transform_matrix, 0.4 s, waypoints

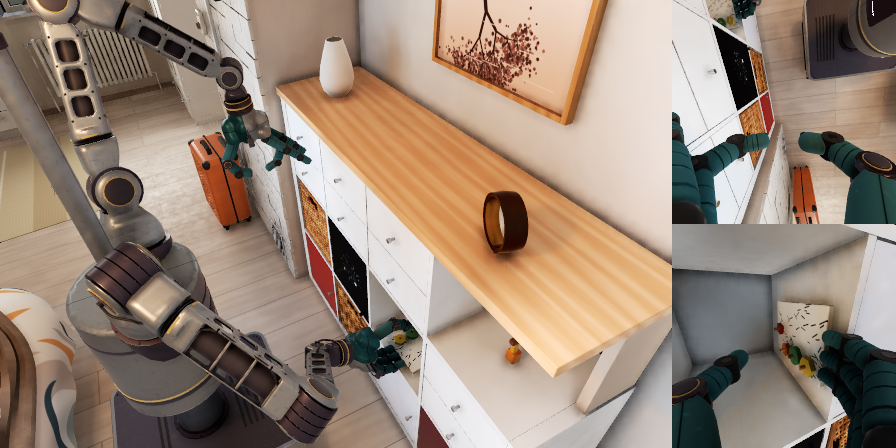R 734 -205 481, 91 3 -40, -40 -1 -92, 124, tips 0 -78 232, 37 76 235, 0 75 234, -37 76 234. L 461 280 1027, 7 -1 -100, -99 14 -7, 44, tips 0 37 208, 37 -164 207, 0 -35 211, -37 -164 207. Camera 205 -1015 1834, 29 72 -64, 90 -43 -7
right matrix: 0.034 -0.403 0.915 0.734 -0.999 -0.010 0.033 -0.205 -0.004 -0.915 -0.403 0.481; gripper: 0.124; thumb: 0.000 -0.078 0.232; index: 0.037 0.076 0.235; middle: 0.000 0.075 0.234; ring: -0.037 0.076 0.234
left matrix: -0.143 -0.987 0.069 0.461 -0.990 0.143 -0.011 0.280 0.001 -0.070 -0.998 1.027; gripper: 0.044; thumb: 0.000 0.037 0.208; index: 0.037 -0.164 0.207; middle: 0.000 -0.035 0.211; ring: -0.037 -0.164 0.207

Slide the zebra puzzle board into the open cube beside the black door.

right matrix: 0.034 -0.404 0.914 0.742 -0.999 -0.011 0.033 -0.205 -0.003 -0.915 -0.404 0.482; index: 0.037 0.075 0.235; ring: -0.037 0.075 0.234
left matrix: -0.143 -0.987 0.069 0.461 -0.990 0.143 -0.012 0.279 0.002 -0.070 -0.998 1.027
